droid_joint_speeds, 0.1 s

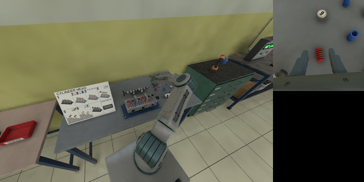R joints -109 -67 -130 88 -106 41 -94, 579 -478 74, 34 -49 -80, -82 -57 0, 41. Torso joints 604. Base. Head -29 45. Camera -5 110 779, 62 -35 -70, -49 -87 0

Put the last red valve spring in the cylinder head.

[0.03, -0.04, -0.02, 0.00, -0.20, -0.13, 0.03, 0.62, 0.000, 0.000, 0.000, 0.00, 0.00, 0.00]
